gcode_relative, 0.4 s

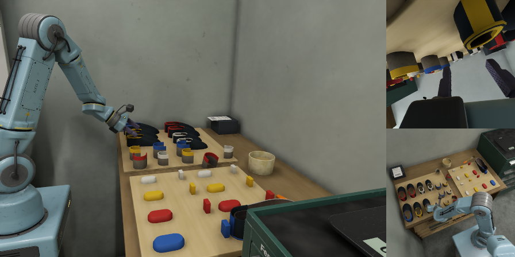R 439 250 83, 78 -4 -63, 21 96 19, 61. Camera 357 -820 416, 29 92 -28, 96 -29 3

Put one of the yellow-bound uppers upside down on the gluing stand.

G91 G1 X-10.6 Y28.2 Z-2.9 A-9.5 B1.7 C10.7 S61.0
